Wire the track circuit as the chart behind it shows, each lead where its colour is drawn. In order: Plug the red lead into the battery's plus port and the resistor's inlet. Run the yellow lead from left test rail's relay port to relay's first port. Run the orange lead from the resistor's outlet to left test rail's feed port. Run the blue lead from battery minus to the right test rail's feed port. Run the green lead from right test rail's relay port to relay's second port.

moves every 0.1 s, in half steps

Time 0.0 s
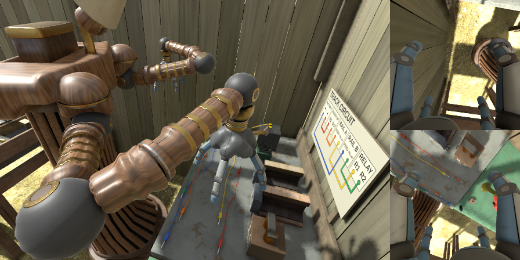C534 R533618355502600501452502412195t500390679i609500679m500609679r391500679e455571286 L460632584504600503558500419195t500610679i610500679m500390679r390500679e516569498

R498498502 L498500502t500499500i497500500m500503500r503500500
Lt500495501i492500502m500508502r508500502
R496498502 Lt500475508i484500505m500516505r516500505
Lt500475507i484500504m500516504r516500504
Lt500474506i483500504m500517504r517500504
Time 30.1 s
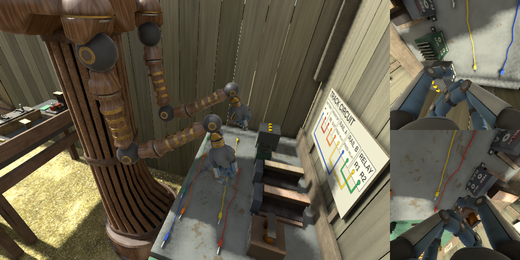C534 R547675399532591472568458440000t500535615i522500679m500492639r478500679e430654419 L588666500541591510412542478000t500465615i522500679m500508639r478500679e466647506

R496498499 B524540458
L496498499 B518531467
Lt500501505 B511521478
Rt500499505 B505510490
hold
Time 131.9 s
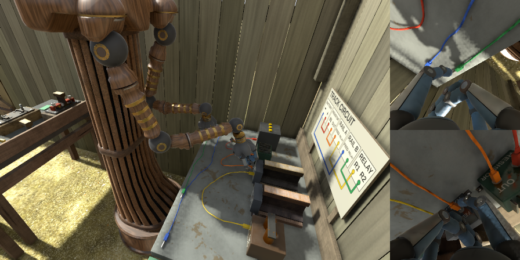C534 R591704454540591487586458471000t500535614i523500679m501492638r478500679e464647431 L535705538516590540466543416000t500465615i522500679m500507640r477500679e426649547

R496500502499500498500
R484506504494500485500 Lt500501506
R471510508491500473500t500499505 Lt500501505
R469510508491500471500
R477506507492500475500 Lt500501506
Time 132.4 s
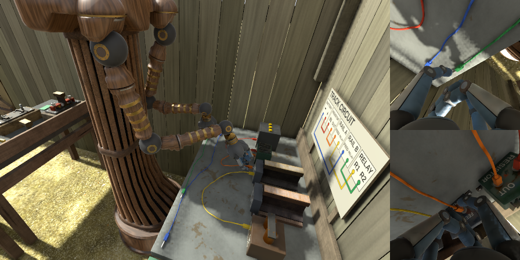C534 R587706455555582482577443474000t500535614i523500679m501492639r478500679e452651433 L535705538516590540466543416000t500465614i522500679m500507640r477500679e426649547

R489504505494500485500 Lt500501507
R496500502498500494500t500500506
R499500498t500500507
hold
hold
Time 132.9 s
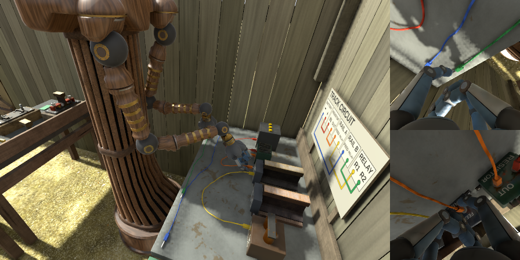C534 R586706455558579481575439475000t500535615i523500679m501492639r478500679e447652434 L535705538516590540466543416000t500465615i522500679m500507640r477500679e427649547

Lt500501505
Rt500499505
R497498499
R497498499 Lt500501506
Rt500499506
Lt500500507
Rt500500507
Ri493500500r507500500
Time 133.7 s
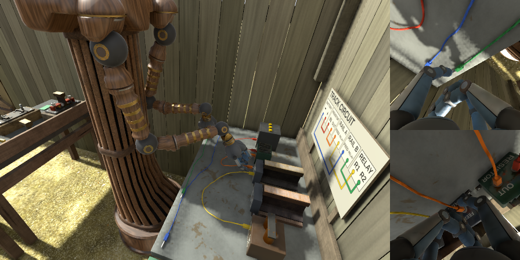C534 R586706455558579481575439475000t500535614i522500679m501492638r478500679e447652434 L535705538516590540466543416000t500465615i522500679m500507640r477500679e426649547

Lt500501507
Ri493500500r507500500 Lt500501506
Rt500499505i493500499r507500499 Lt500501505
Ri492500498r508500498
Ri491500497r509500497 Lt500501506
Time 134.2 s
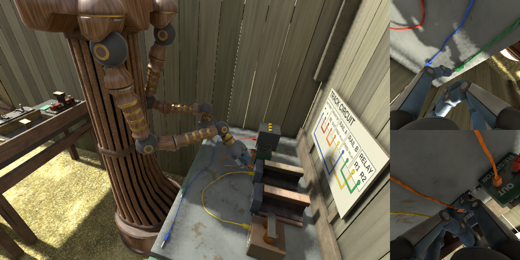C534 R586706455558579481575439475000t500535614i512500678m501492639r488500678e447652434 L535705538516590540466543416000t500465614i522500679m500507640r477500679e426649547

Rt500499506i493500497r507500497 Lt500501507
Ri490500496r511501495
Rt500500507i489501494r512501493
Ri488501493r513501492
Ri486501491r514501491
Lt500501506
Rt500499505 Lt500501505
hold
Lt500501506
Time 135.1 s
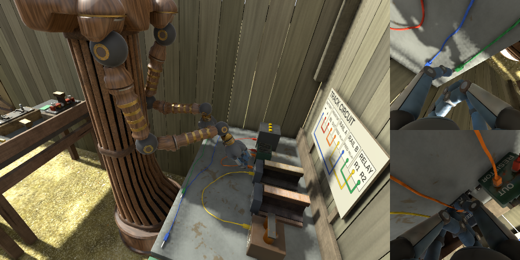C534 R586706455558579481575439475000t500535614i510500678m501492639r490500678e447652434 L535705538516590540466543416000t500465614i522500679m500507640r477500679e426649547

hold
R500498500 Lt500501507
hold
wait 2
R505496496 Lt500501505
R513494495
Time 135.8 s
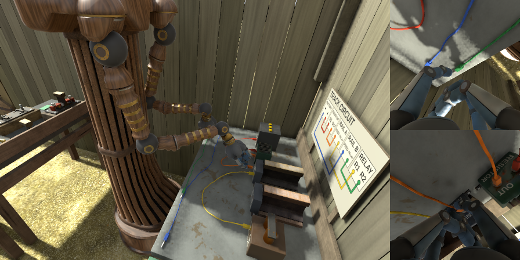C534 R587705455558579481575439475000t500534615i510499678m501492639r490498678e447652434 L535705538516590540466543416000t500465614i522500679m500507640r477500679e426649547

R517494493
R519494492 Lt500501506
R522494491
R522496491 Lt500500507
R520496490
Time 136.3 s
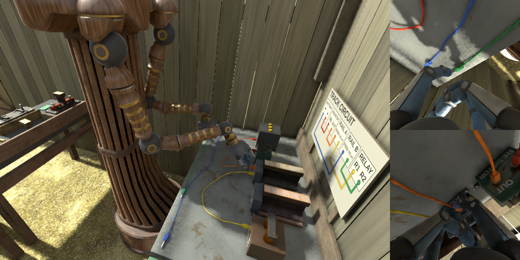C534 R590705454557580481575439475000t500535614i510495678m501492639r489494678e452651433 L535705538516590540466543416000t500465614i522500679m500508639r477500679e427649547

R518496491t500500507i493506497r507506497
R509500494i489511495r511511495 Lt500501507
R497502499i489511495r511511495 Lt500501505
R490502502t500499505i488511494
R487500501i486510492r514510492
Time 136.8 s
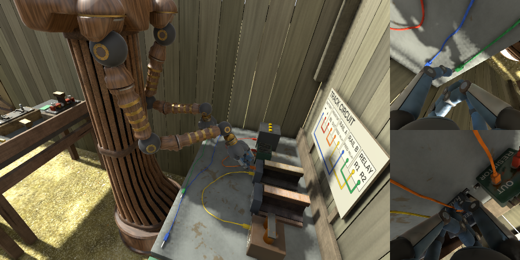C534 R589705455558579481575439474000t500535615i510501679m501492639r489501679e451651433 L535705538516590540466543416000t500465614i522500679m500507640r477500679e427649547

R489498500i486509491r514509491 Lt500501506
R496496500 Lt500501507
hold
hold
Rt500500508i507500501r493500501
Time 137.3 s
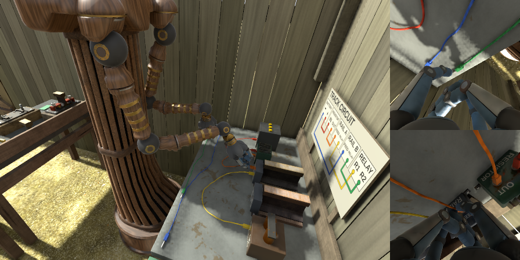C534 R588706455558579481575439475000t500534614i510506678m501492638r490506678e449651433 L535705538516590540466543416000t500465615i522500679m500507640r477500679e426649547

hold
Rr493499501 Lt500501505
Rt500499505i507500500r493499500
Ri507498501r493498501
Ri507496500r495496500 Lt500501506
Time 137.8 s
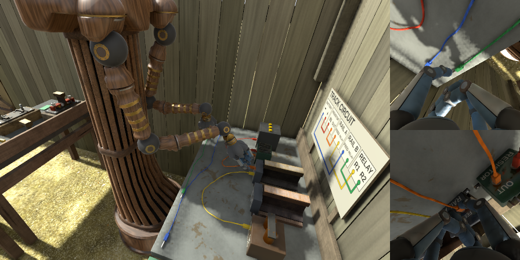C534 R588705455558579481575439475000t500535614i520505679m501492639r479504679e449651433 L535705538516590540466543416000t500465614i522500679m500507640r477500679e426649547

Rt500499506i503496500 Lt500501507
Ri501497500r499497500
Rt500500507i500498500
Rr500499500
Rm499493490r500499500
Lt500501505
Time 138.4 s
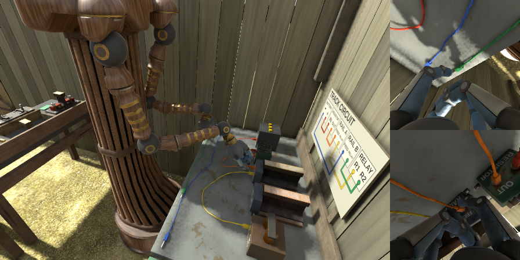C534 R588705455558579481575439475000t500535615i522501679m501493639r478501679e449651433 L535705538516590540466543416000t500465615i522500679m500507640r477500679e426649547

R496498500t500499505
R481488501500508500500
R463478504501516502500 Lt500501506
R440474501502524504500
R423472492502532504500t500500506 Lt500500507
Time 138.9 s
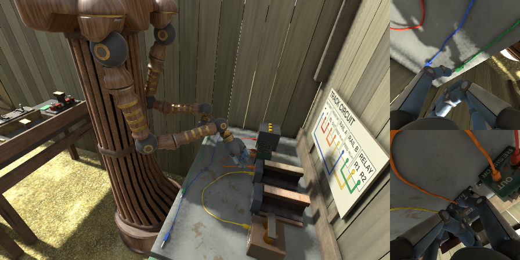C534 R581702455555580475573440466000t500535614i522501679m500492639r478500679e445652434 L535705538516590540466543416000t500465614i522500679m500508640r477500679e426649547

R416474484502536504500t500500507
R413480477502538506500
R413486473502538506500 Lt500501507
R416488469502536506500 Lt500501505
R416490467502536506500t500499505
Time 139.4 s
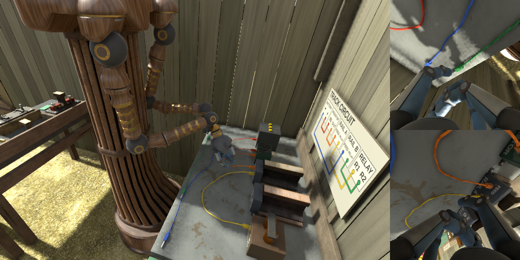C534 R557696448541583462559444442000t500535615i522500679m500493639r478500679e433654436 L535705538516590540466543416000t500465615i522500679m500507640r477500679e427649547

R415492466502538506500
R416494463504538505500 Lt500501506
R417496460504538505500 Lt500501507
R417500460504538505500t500500506
R417502460503536503500t500500507
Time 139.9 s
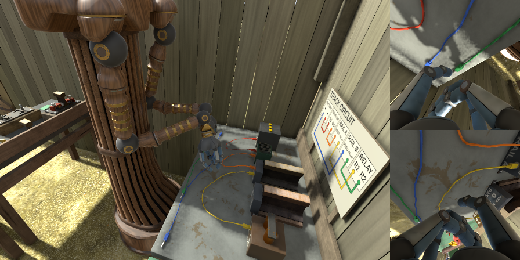C534 R534695438523586455537449422000t500535614i522500679m500492639r478500679e421654436 L535705538516590540466543416000t500465614i522500679m500507639r477500679e427649547

R417502460503536503500
R418504458503538503500
R420508457503538503500 Lt500501505
R418510458503536503500t500499505
R420514457505536502500
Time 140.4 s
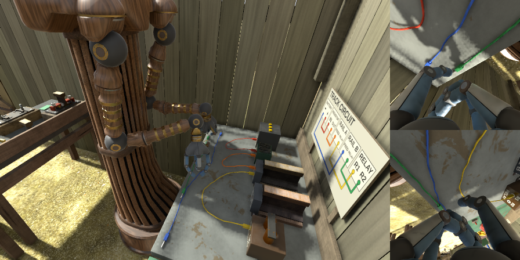C534 R511697426506588454509453412000t500535615i522500679m500492639r478500679e406652438 L535705538516590540466543416000t500465614i522500679m500507640r477500679e427649547

R425518459505536502500 Lt500501506
R439522467504536500500 Lt500501507
R455524473503534501500t500500506
R474524485503524501500t500500507
R489518494502516499500
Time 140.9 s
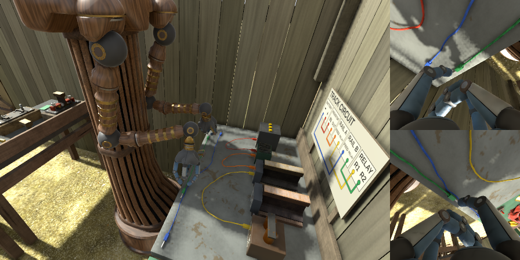C534 R496703418491590458481457411000t500535614i522500679m500492639r478500679e399651442 L535705538516590540466543416000t500465614i522500679m500508639r477500679e427649547

R495510498
R497502499500502500500 Lt500501505
Rt500499505
R498498501
R497496499 L498498501t500501506
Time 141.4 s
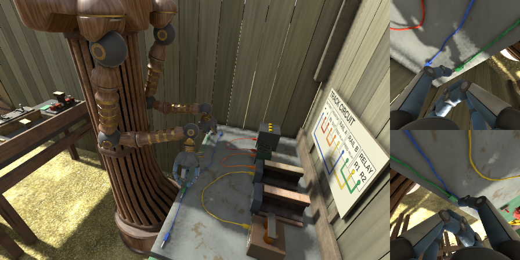C534 R495705418490591459478458412000t500534614i522500679m500492639r478500679e399651442 L535705538516590540466543416000t500465614i522500679m500508640r477500679e427649547

R495482489 L501488502
R491468473500502500500t500500506 L503476503t500500507
R483464447t500500507 L515466509
R477466421500502500500 L526464515
R474476405 L534470521t500501507
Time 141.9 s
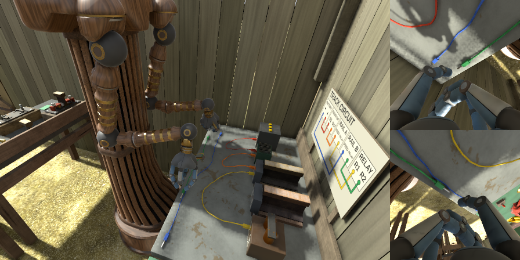C534 R491697404490591460477458412000t500535615i522500679m500492639r478500679e397650443 L540698541516590539466543416000t500465615i522500679m500507640r477500679e430650546

R474484403498504501500 L541478522t500501505
R474490403t500499505 L547488524
R473496401498502501500 L547496526
R471502402498502501500 L545502525t500501506
R472506404497504499500 L543508526t500501507
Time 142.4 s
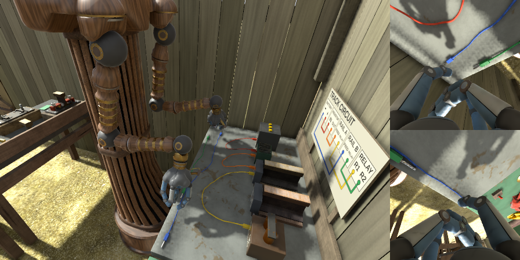C534 R484696376488591460475458413000t500534614i522500679m500492639r478500679e398650443 L553696547516590540466543416000t500465614i522500679m500507640r477500679e442653545

R474512405t500500506 L540518525
R475520411500502500500t500500507 L536526520
R480526428500502500500 L525528514
R485528446497502499500 L513528510
R490526470497502499500 L506520504t500501505
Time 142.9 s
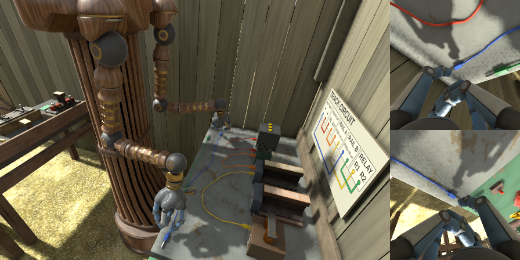C534 R479702356487591460472458414000t500535615i522500679m500492639r478500679e402651442 L561704552516590540466543416000t500465615i522500679m500507640r477500679e448653545

R494522490t500499505 L501512502
R497510499 L498506501
Lt500501506
Lt500501507
Rt500500506
Rt500500507
R498500501
